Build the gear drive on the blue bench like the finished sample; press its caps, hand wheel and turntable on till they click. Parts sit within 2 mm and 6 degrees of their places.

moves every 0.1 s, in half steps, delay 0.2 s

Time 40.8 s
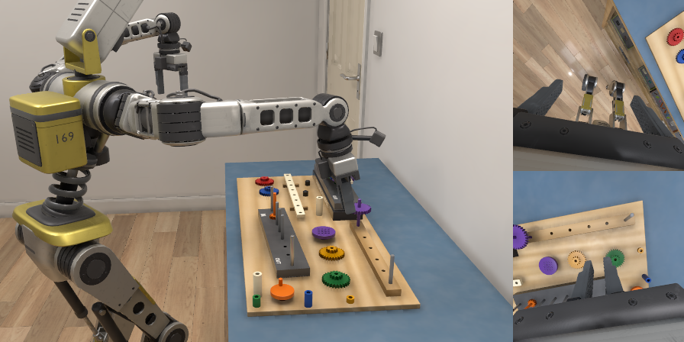C519 R553608509523597503512501401018e471554488 L436578671500600500570500429110e372539699

R565534442
R552538452498502496500
R533536470
R515528487
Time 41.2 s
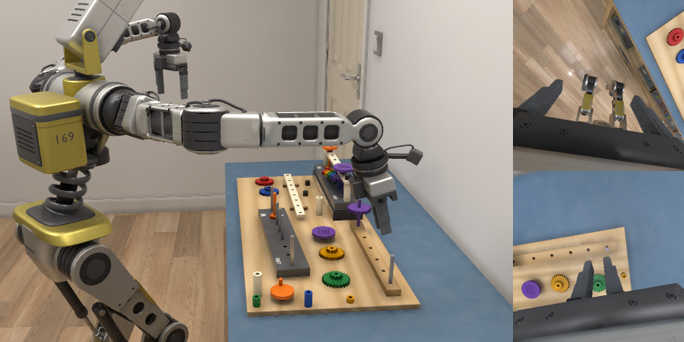C519 R567615496525597503512501401018e481559493 L436578671500600500570500429110e372539699

R505514496
hold
hold
R500504500
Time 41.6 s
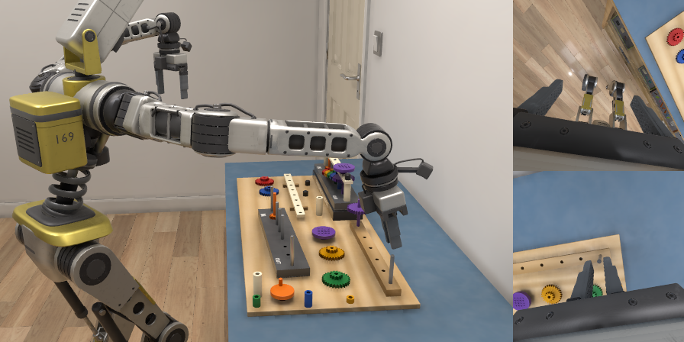C519 R569618495526597503511500401018e483560495 L436578671500600500570500429110e372539699

R500518500
R500534503
R502546501
R500548500
R500538500
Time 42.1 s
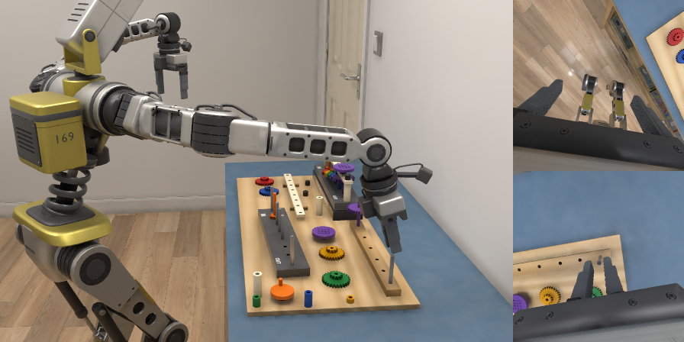C519 R569622495526597502511499401018e483560495 L436578671500600500570500429110e372539699

R500524500
hold
R500502500
hold
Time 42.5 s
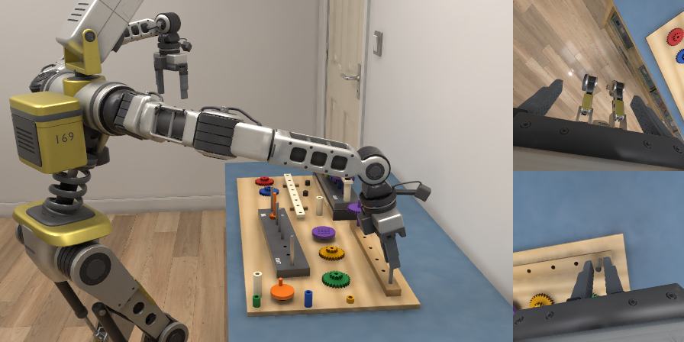C519 R569630495526597502511500401018e485561496 L436578671500600500570500429110e372539699

R500500500500500500482
hold
hold
hold
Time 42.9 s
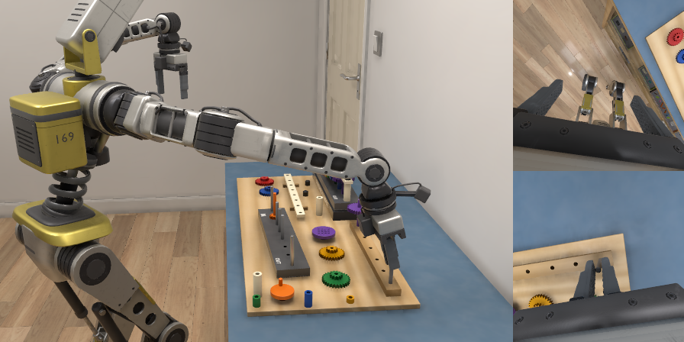C519 R569630495526596503511500401007e485561496 L436578671500600500570500429110e372539699

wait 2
R500484500
R499466502
R494442505
R483428512
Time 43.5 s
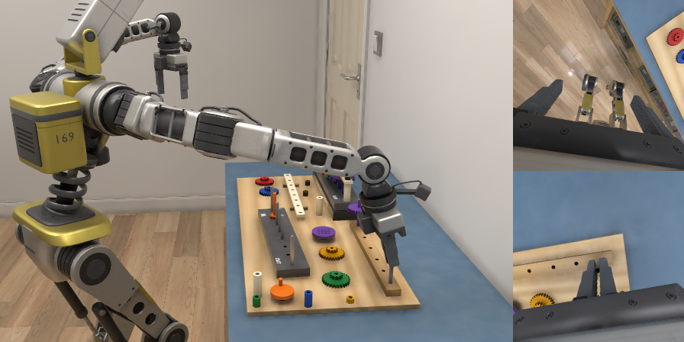C519 R569627495526596502511499401006e484561495 L436578671500600500570500429110e372539699

R461430528e459476471
R440442545e444474464
R426466556e439472465
R419488562e438472469
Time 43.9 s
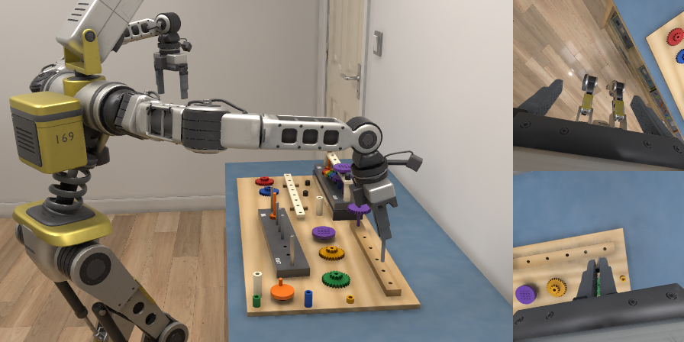C519 R562613500527596502511499401006e476556490 L436578671500600500570500429110e372539699

R415504564e441474475
R414510565e449478481
R414514565e454480484
R415514564e457480487
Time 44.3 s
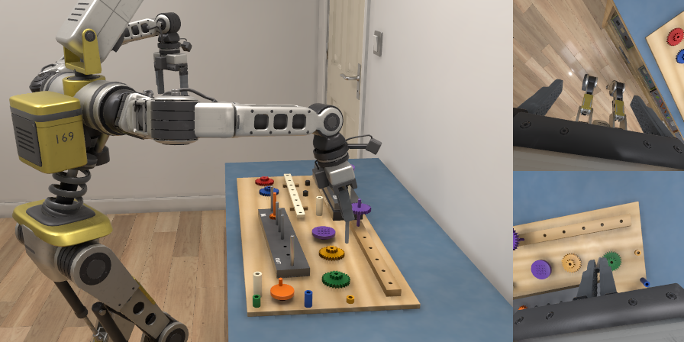C519 R544612514527596502511499401006e464550484 L436578671500600500570500429110e372539699

R415516564e465484490
R417522562500498500500e472488494
R428528553e482492497
R443532542
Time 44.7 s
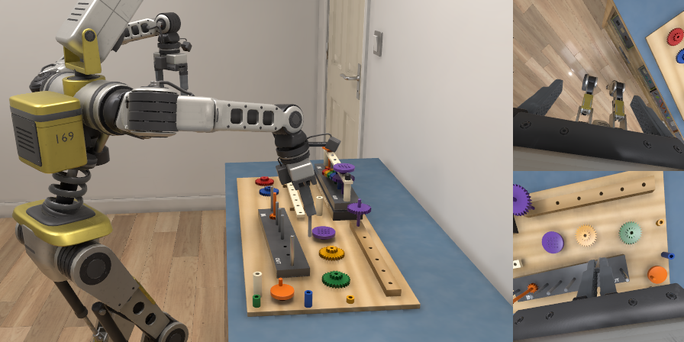C519 R528614526527596502511499401006e457547483 L436578671500600500570500429110e372539699

R465532526
R482528514
R494518505
R499506502
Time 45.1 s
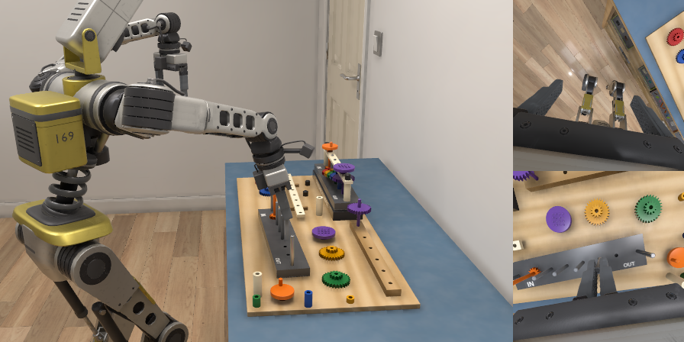C519 R518622534527596502512499401006e456546483 L436578671500600500570500429110e372539700

hold
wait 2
R501504498
R501508498
R500510500
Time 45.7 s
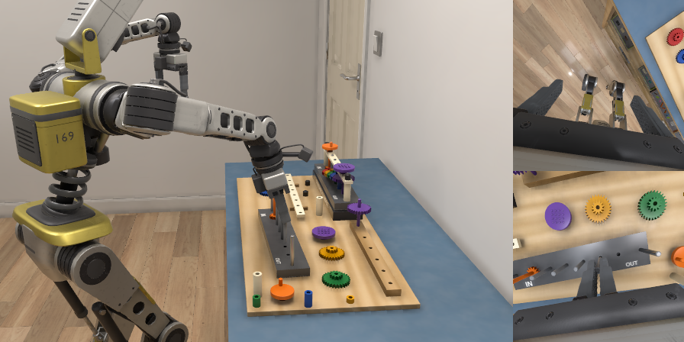C519 R518622534527596502512499401006e456546483 L436578671500600500570500429110e372539700

R500510500
R500512500498500499500
R500512500
R499510502
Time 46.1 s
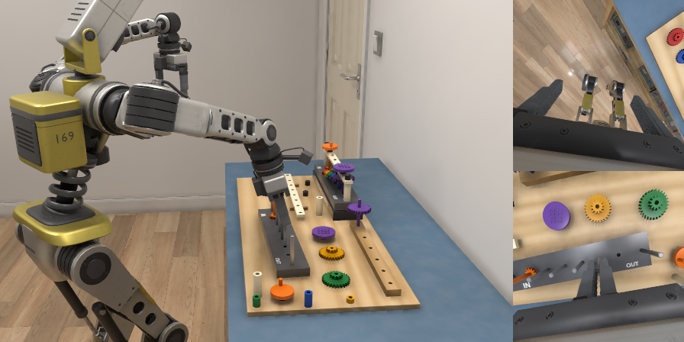C519 R518625534527596502512499401006e457546483 L436578671500600500570500429110e372539700

R500512500
R500512500
R500510500
R501510498
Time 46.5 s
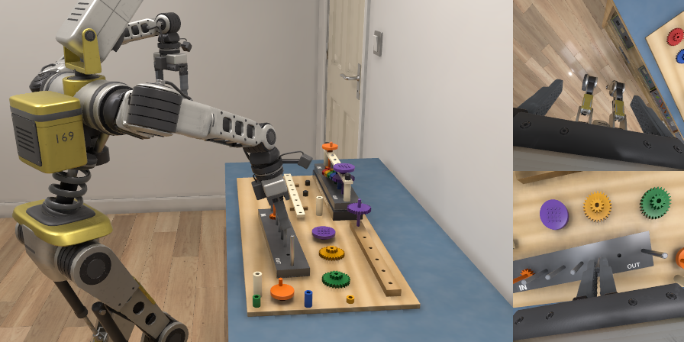C519 R518627534527596502512498401006e458546483 L436578671500600500570500429110e372539700

R501510498
hold
R500502500
hold
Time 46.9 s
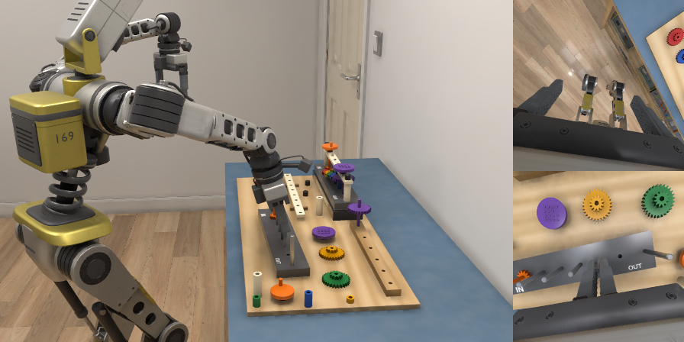C519 R518629534527596502512499401006e459547483 L436578671500600500570500429110e372539700

hold
R500500500500500500512
hold
hold
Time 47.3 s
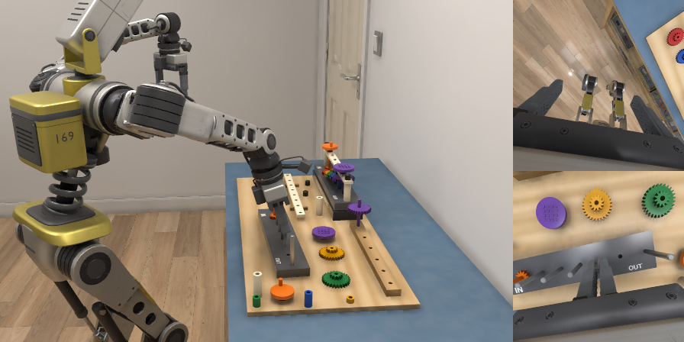C519 R518629534527596502512499401006e459547483 L436578671500600500570500429110e372539700

hold
R500492500
R500478500
R502458501
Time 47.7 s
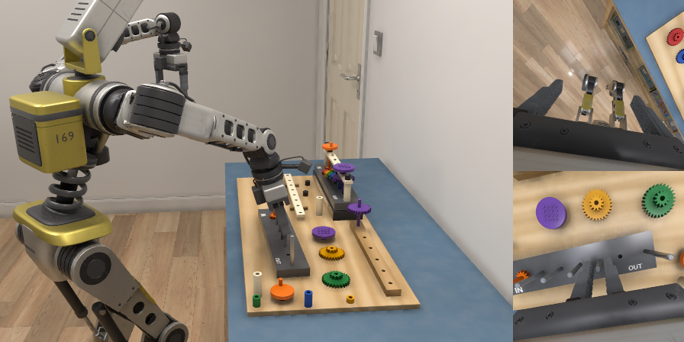C519 R518629534527596502512499401018e459547483 L436578671500600500570500429110e372539700

R500436503
R505422514500500500510e488502496
R514416528
R524430551500500503500
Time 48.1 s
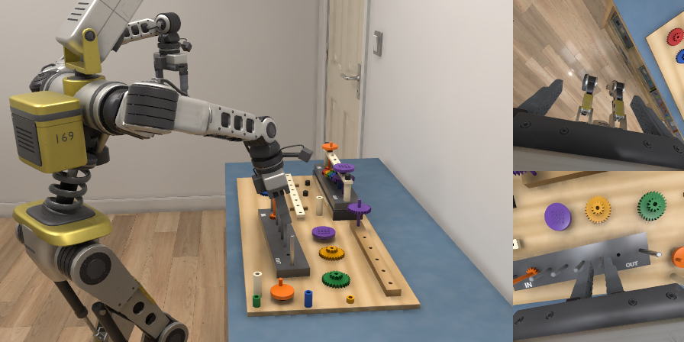C519 R518618534527596502512498401018e455545483 L436578671500600500570500429110e372539700

R533454571501500506500
R539480586
R540502592499502504500
R540514592499502504500
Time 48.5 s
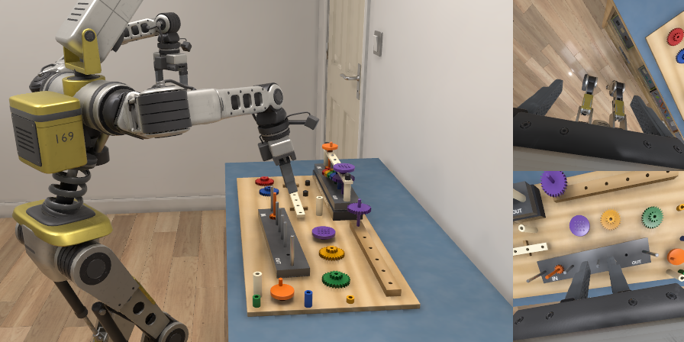C519 R523605546525597502512499401028e470550488 L436578671500600500570500429110e372539700

R543518591499500504500
R543520591500500503500
R540522592502500504500
R539528591502500504500
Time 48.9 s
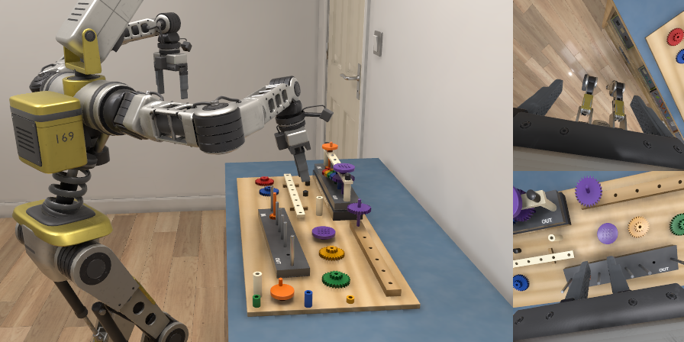C519 R532608566522598501511499401028e491564503 L436578671500600500570500429110e372539699

R538534588500500503500e550550589
R534544574
R526552555499498502500
R516550535
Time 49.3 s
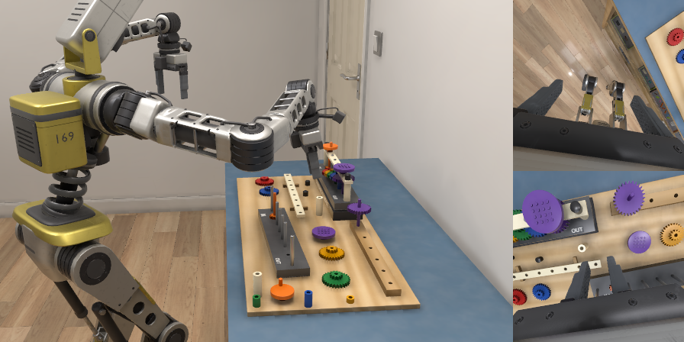C519 R541614585519598502511500401028e502576521 L436578671500600500570500429110e372539700

R508538516
R502522504
R500510500
hold
